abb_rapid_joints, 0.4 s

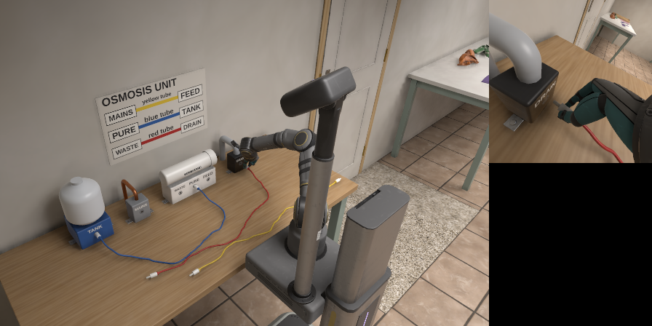R joints 50 57 51 86 92 -55 -47, 592 -200 49, 38 15 -91, 1 -99 -16, 3, tips 15 29 104, 13 50 106, 6 38 52. Torso joints 556. Base. Camera -493 802 1074, 61 -56 -56, -66 -75 2
MoveAbsJ [50.4,56.7,51.4,86.1,91.6,-55.3,-46.9], vmax, fine, tool0;
g_MoveTo 2.9;
Set_thumb [15.5,28.6,104.4];
Set_index [12.9,50.5,106.1];
Set_middle [5.6,37.7,52.0];
Set_torso [555.7];
Set_base [0.0,0.0,0.0];

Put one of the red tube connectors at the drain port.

MoveAbsJ [47.9,58.5,51.2,82.3,92.1,-56.5,-48.1], vmax, fine, tool0;
g_MoveTo 0.0;
Set_thumb [14.6,40.6,100.4];
Set_index [15.0,37.8,102.0];
Set_middle [5.6,37.7,52.9];
Set_base [0.1,-0.2,0.0];
